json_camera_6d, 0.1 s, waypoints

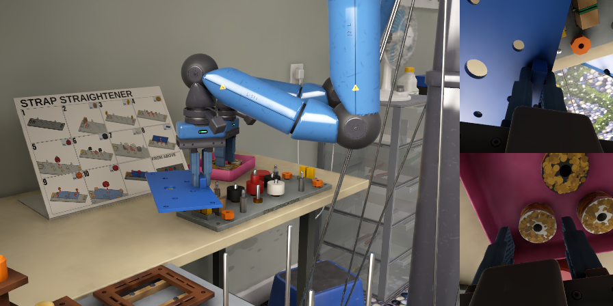R -14 20 1471, -1 97 24, 42 -21 88, 56. L -61 56 1039, 0 97 24, 97 -6 25, 13. Base. Camera 404, 0 -97 -24
{"right": {"position": [-0.014, 0.020, 1.471], "rotation": [-0.906, -0.110, 0.408, 0.422, -0.209, 0.882], "gripper": 0.056}, "left": {"position": [-0.061, 0.056, 1.039], "rotation": [-0.258, -0.231, 0.938, 0.966, -0.057, 0.252], "gripper": 0.013}, "base": [0.000, 0.000, 0.000]}

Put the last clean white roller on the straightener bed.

{"right": {"position": [-0.046, 0.016, 1.395], "rotation": [-0.834, -0.136, 0.535, 0.552, -0.195, 0.811], "gripper": 0.056}, "left": {"position": [-0.060, 0.055, 1.039], "rotation": [-0.258, -0.231, 0.938, 0.966, -0.054, 0.252], "gripper": 0.000}, "base": [0.000, 0.000, 0.000]}
